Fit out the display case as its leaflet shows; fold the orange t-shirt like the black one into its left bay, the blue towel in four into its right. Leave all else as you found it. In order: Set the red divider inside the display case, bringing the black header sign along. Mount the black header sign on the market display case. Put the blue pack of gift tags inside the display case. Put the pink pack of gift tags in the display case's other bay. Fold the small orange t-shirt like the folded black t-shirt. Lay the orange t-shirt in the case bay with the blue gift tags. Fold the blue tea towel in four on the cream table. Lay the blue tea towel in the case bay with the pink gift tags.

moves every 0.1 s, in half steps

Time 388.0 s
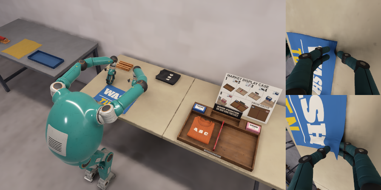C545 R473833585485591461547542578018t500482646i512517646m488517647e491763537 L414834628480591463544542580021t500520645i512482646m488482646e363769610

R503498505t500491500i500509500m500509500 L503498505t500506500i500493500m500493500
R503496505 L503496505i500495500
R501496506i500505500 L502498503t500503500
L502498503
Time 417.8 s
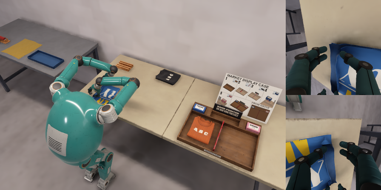C545 R381830584456587524424450541031t500475646i512524646m488524646e476766547 L404831625456587525576550458032t500525645i512476646m488476646e359758611

R484500509 L486502508
R486500508 L488502507
R486502508 L488502507
R486504508 L488504507
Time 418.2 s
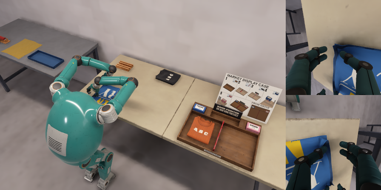C545 R378830586456587524424450541031t500475646i512524646m488524646e473766549 L401831626456586525576550458032t500525645i512476646m488476646e356758612

R486506508 L488504507
R488506507 L488504507
R487506505 L488502507
R488506507 L486502508
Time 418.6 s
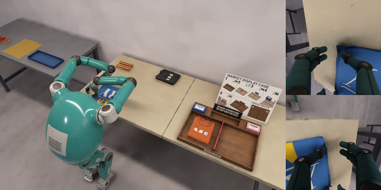C545 R375831587456587524424450542031t500475646i512524646m488524646e470767550 L398832628456586525576550458032t500525645i512476646m488476646e354758612

R488504507e483496507 L488502507
R491502505 L493502504
R497500502
L500500500
hold
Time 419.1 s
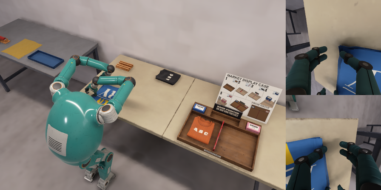C545 R374832588456587524424450542031t500475646i512524646m488524646e468767551 L397832628456586525576550458032t500525645i512476646m488476646e352758613

R502496499499500498500t500496500i500504500m500504500 L498496501498500497500t500504500i500496500m500496500
R506476499493502488500 L498476501493500488500
R513454499490500478500 L498458501488498479500
R521458492493492476500 L500462500491490477500
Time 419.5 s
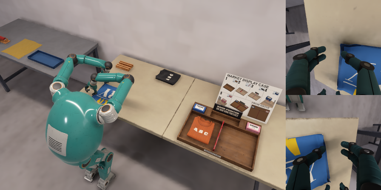C545 R376825587465592520419460543039t500472646i512527646m488528646e466761552 L397826629465592519581540457039t500529645i512473646m488473646e346755613

R531474489499482478500t500496500i500504500m500504500 L502478499497482479500t500504500i500496500m500496500
R542484489503476482500t500490500i500510500m500510500 L505486497503476482500t500510500i500490500m500490500
R550486487504474484500 L510486497504472484500
R555488484504474484500 L513488495504472484500
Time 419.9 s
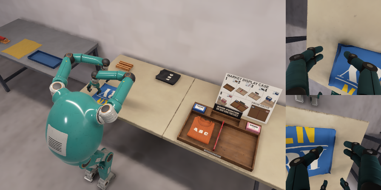C545 R386822585475595517408471527055t500463646i512536646m488536647e468755550 L399823628475596516592528473056t500537645i512464647m488464647e340754614

R560488484504474484500 L513490495506474483500
R564490483505472481500e535478477 L514492492506474483500
R567492484505472481500e534474475 L516494491506472483500e494488497
R566494487504474484500e535480473 L518494492504472484500e493490500
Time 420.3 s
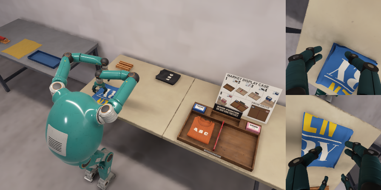C545 R400820581484597517402483506058t500462646i512537646m488537646e476751545 L402821626485597516598516494058t500538645i512463646m488463646e338752613

R565494488504474484500 L518494492504474484500
R561498490505474481500 L516498491504474484500
R554496494506474483500 L516498491506472483500
R548498500504472484500 L516498491504472484500
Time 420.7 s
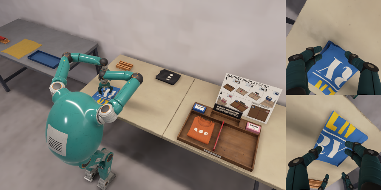C545 R412819580492598519401494488058t500462646i512537646m488537646e483748540 L405821625492598518599505512058t500539645i512463646m488463646e337752613

R543500503503472485500t500496500i500504500m500504500 L516500491503472485500t500504500i500496500m500496500
R541500506501472486500t500491500i500509500m500509500 L514500492501472486500t500509500i500491500m500491500
R540500509501472486500 L514500492501472486500
R539500512501472486500 L513500490502472487500
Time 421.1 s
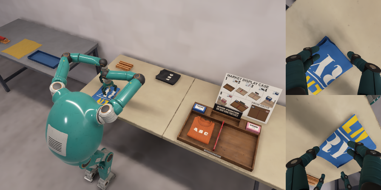C545 R421819581499598519406505467072t500455646i512544646m488544647e486747537 L409821623500598519594494533072t500545645i512456647m488456647e336753614

R539500512501470486500 L514500487502470487500
R541500515501470486500 L514500487501470486500
R541502518501470486500e507494492 L514500487501472486500
R540502521501472486500 L513500486501472486500
